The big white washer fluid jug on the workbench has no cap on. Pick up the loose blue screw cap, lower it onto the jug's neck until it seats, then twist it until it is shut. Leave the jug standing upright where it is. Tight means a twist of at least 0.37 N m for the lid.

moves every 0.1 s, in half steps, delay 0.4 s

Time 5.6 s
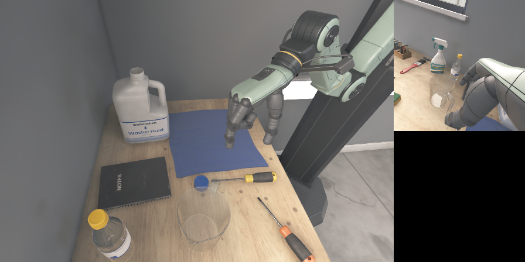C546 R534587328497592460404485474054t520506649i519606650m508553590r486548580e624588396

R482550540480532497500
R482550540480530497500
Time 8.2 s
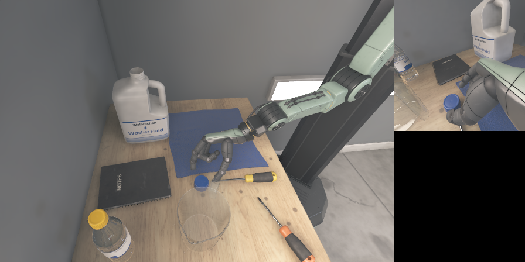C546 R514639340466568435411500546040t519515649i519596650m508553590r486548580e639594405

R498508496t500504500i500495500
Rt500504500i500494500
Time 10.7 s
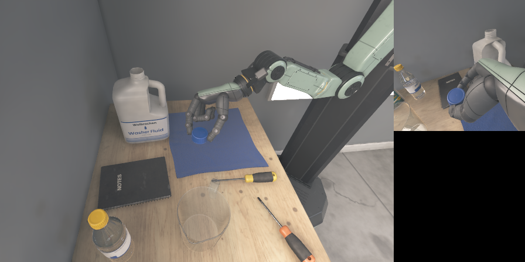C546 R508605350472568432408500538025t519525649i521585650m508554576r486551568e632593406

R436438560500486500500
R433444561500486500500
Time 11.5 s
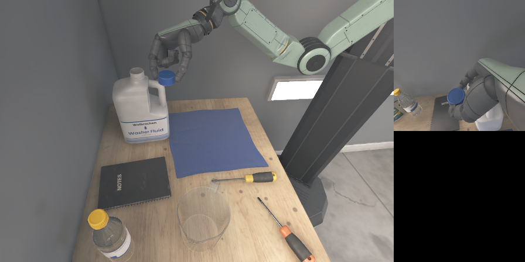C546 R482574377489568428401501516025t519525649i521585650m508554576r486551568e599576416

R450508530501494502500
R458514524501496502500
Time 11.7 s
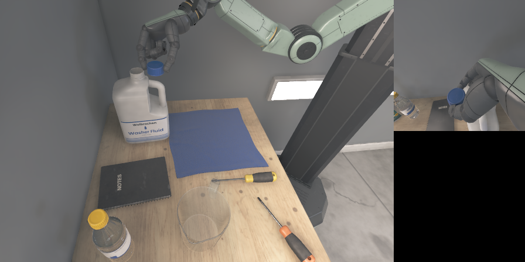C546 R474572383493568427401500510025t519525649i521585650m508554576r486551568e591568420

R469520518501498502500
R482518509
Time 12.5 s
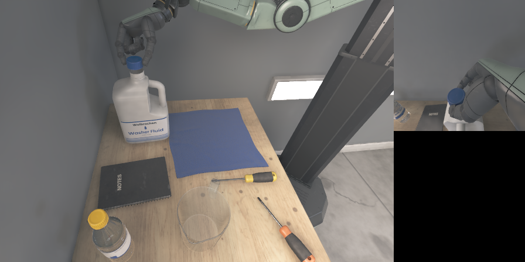C546 R458575393498568427400500502025t519525649i521585650m508554576r486551567e575547428

R501504497
R503508496
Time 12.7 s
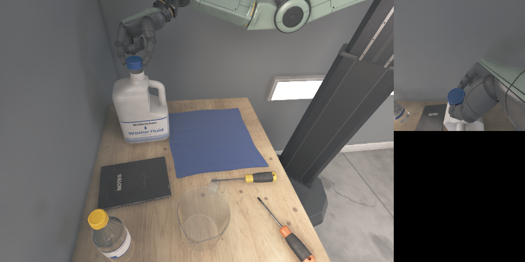C546 R458575393498568427400500502025t519525649i521585650m508554576r486551567e575547427

R504510498
R502508499
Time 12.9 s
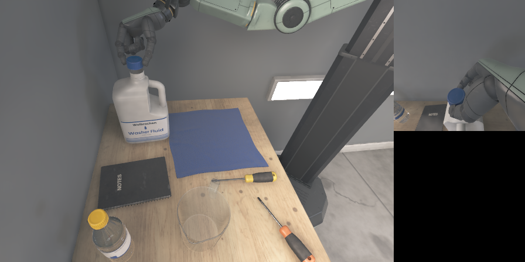C546 R458575393498568427400500502025t519525649i521585650m508554576r486551567e575548427

R502508499
R502510499
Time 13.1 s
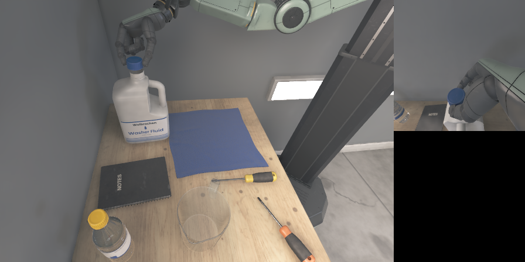C546 R458576393498568427400500502025t519525649i521585650m508554576r486551567e575548427

R500512500
R500510500
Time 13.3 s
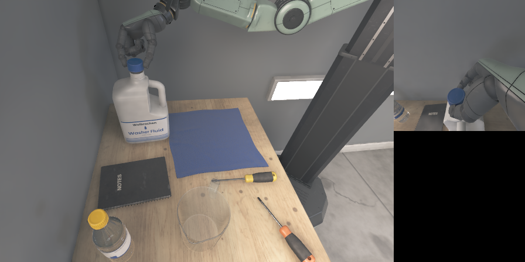C546 R459577393498568427400500502025t519525649i521585650m508554576r486551568e575548427

R500510500
R500512500
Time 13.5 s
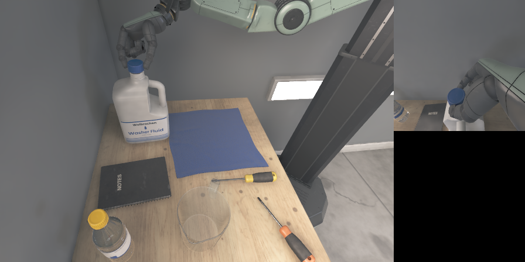C546 R459578393498568427400500502025t519525649i521585650m508554576r486551567e575549427

R500512500
R500510500
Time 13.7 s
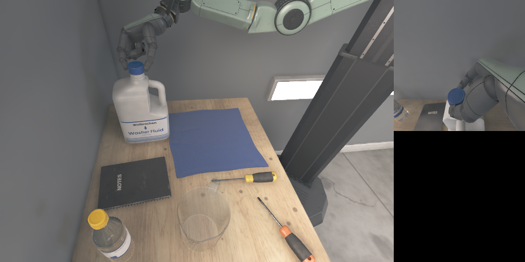C546 R459579393498568427400500502025t519525649i521585650m508554576r486551568e576549427

R502510499
R502510499
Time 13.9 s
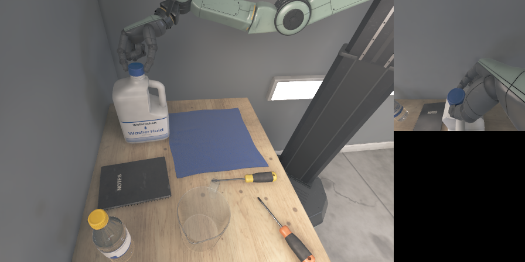C546 R459580393498568427400500502025t519525649i521585650m508554576r486551568e576549427

R500506500
hold
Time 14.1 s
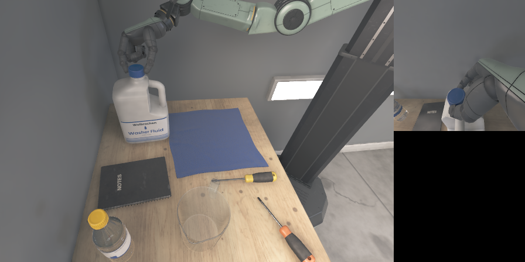C546 R459582393498568427400500502025t519525649i521585650m508554576r486551568e576549427

hold
R502506499501512497500
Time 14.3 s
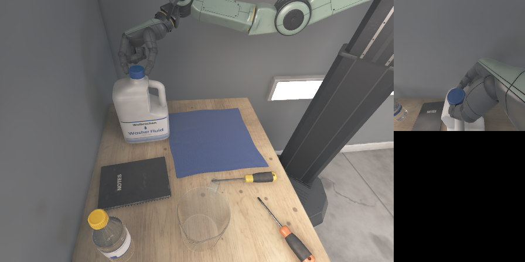C546 R459582393498568427400499502025t520525649i521584650m508554576r486551567e576549427

R504506498501524497500
R505506497500534500500
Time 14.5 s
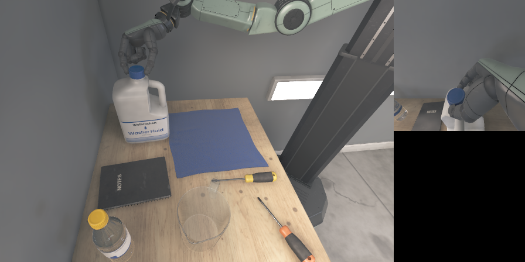C546 R459582393498568427400499502025t520525649i521584650m508554576r486551568e576549427

R507506496500542500500
R507506496500548500500
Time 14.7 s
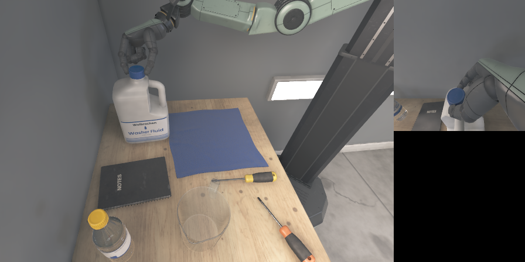C546 R459582393497568427400500504025t520525649i521584650m508554576r486551567e576549427

R507506496500552500500
R506506495500552500500
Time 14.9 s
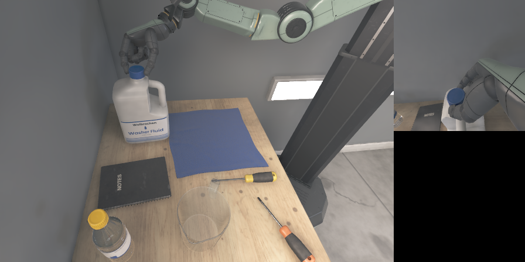C546 R459582393490568428401500514025t520525649i521584650m508554576r486551567e579554425

R506506495502552499500
R505506493502552499500
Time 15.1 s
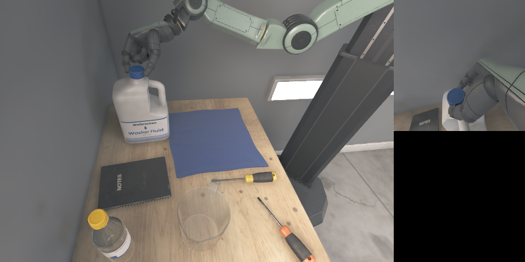C546 R459583393478568430405500531025t520525649i521584650m508554576r486551567e584562422

R504506494500552500500
R504506494500552500500
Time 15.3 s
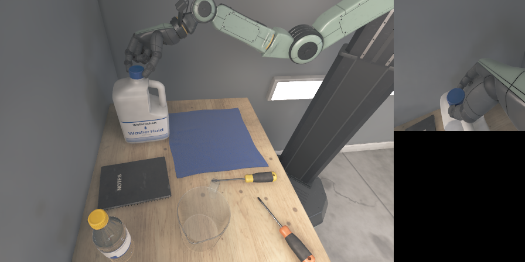C546 R460583393464568436413500549025t520525649i521584650m508554576r486551567e590568418

R503506492502554499500
R503506492502556499500
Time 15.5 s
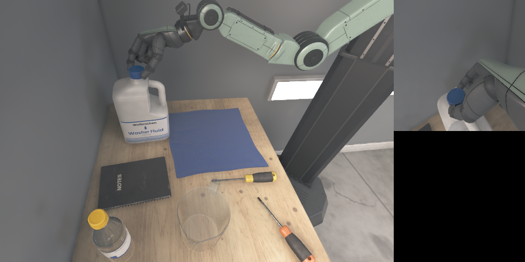C546 R460583393456568442421500561025t520524649i521584650m508554576r486551567e593571414

R501506493502558499500
R498506492502556499500
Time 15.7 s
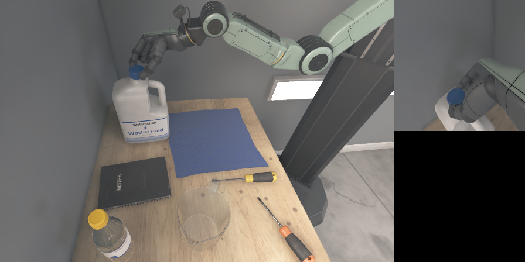C546 R460583392443568454438501578026t520524649i521584650m508554576r486551567e595572409

R498506492502554499500
R496506493502550499500
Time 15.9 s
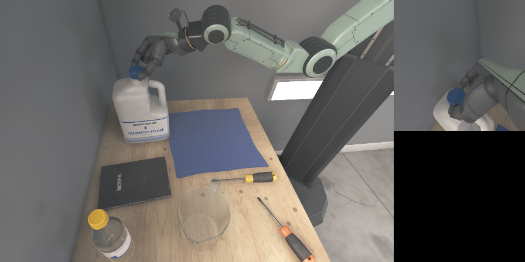C546 R460583392437568463450501587026t520524649i521584650m508554576r486551567e595572404

R495506496501542497500
R496506497499530498500
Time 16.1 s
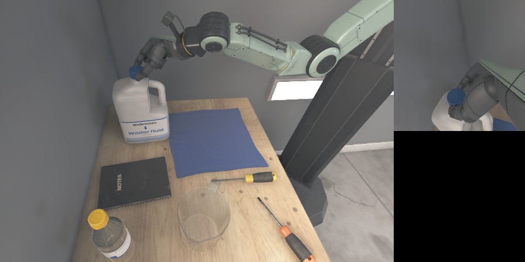C546 R461583392429568481475500597026t520524649i521584650m508554576r486551567e593568398

R497506499500516500500
hold
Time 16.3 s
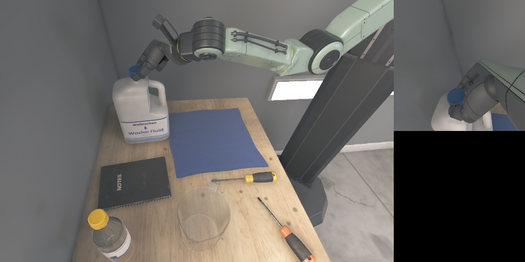C546 R461583392427568495494500600026t520524649i521584650m508554576r486551567e589562393

hold
R496504502t501518497i502483496
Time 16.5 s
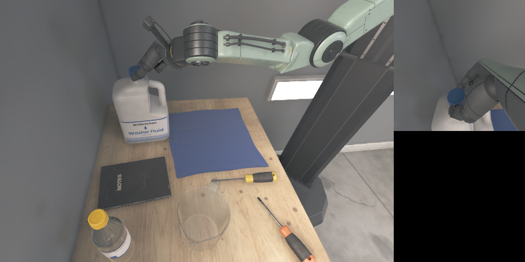C546 R461583391427568505508500600026t519524649i521584650m508554576r486551567e584555388

R496502502t500507499i500493499
Rt500499500i500501500
